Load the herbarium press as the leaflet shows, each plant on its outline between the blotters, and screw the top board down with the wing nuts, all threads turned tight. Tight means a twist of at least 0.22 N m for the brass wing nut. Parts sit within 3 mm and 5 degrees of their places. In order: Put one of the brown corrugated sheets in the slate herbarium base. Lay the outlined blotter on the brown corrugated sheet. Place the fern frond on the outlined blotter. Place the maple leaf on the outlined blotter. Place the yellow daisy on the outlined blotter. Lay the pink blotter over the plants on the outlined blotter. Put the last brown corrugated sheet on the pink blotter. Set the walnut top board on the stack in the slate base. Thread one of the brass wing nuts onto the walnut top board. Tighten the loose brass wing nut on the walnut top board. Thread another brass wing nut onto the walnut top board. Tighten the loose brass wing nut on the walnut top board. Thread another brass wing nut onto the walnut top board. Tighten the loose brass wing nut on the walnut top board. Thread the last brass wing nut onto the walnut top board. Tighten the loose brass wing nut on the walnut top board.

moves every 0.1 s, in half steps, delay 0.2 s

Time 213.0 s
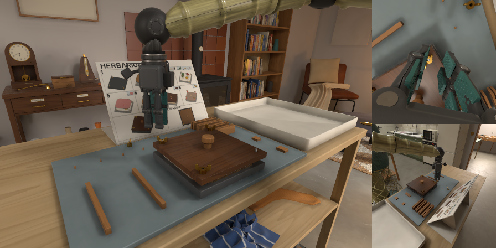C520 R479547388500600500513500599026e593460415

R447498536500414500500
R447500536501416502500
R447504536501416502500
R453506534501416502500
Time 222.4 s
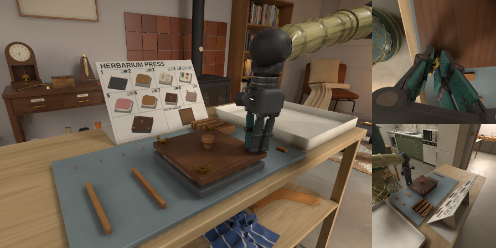C520 R546558374500600500486500599012e649478433

R503500500502542499500
R502500499502534499500
R502500499500534500500
R502500499500532500500
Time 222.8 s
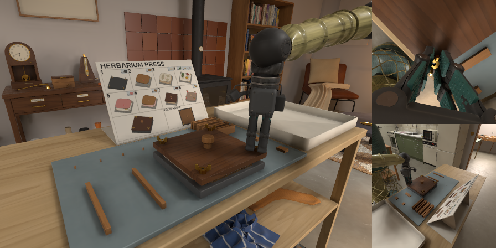C520 R546558374500600500538500592012e649478433

R502500499502534499500
R502500499502554499500
R502500499502580499500e501504502
R502500499502594499500
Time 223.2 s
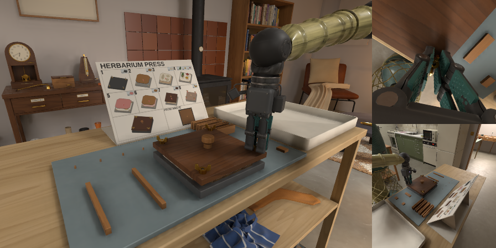C520 R546558374500600500561500579012e649478433

R502500499500598500500
R502502499502598499500
R502502499502600499500e501504502
R502502499502600499500
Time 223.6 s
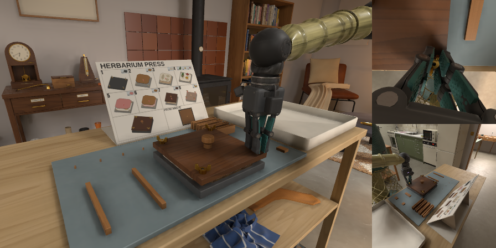C520 R546558374500600500597500524012e649478433

R502502499502600499500
R502502499500594500500
R502502499500560500500
R502502499502522499500
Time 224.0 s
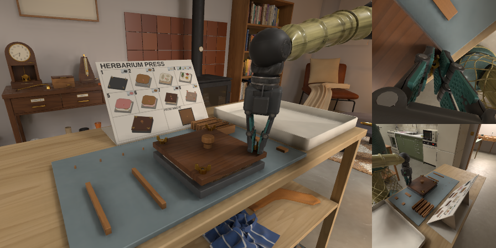C520 R547558374500600500587500450012e649478433

hold
hold
R500500500500500500500
hold
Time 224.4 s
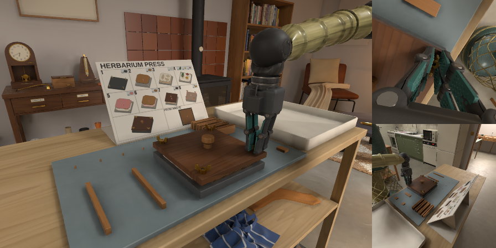C520 R547558374500600500570500428012e649478433

hold
hold
R500500500500500500500
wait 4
R500500500500492500530
R500500500500478500500
R500502500500446500500
R500500497500416500500
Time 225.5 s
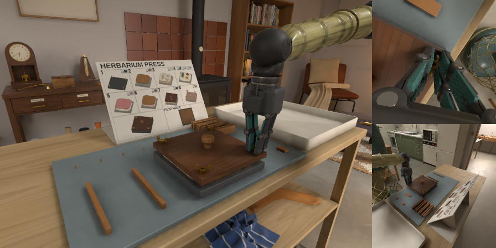C520 R547558374500600500573500432017e649478433

R500498497500404500500e500502500
R500498497500402500500
R500500500500402500500
R499500498500404500500
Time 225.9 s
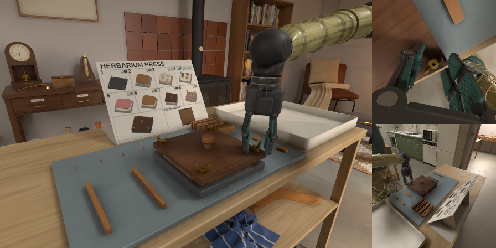C520 R547558374500600500599500488042e649477433

R499500498500404500500e500502500
R500500500500402500500
R500500500500402500500
R499498498500402500500e497502500
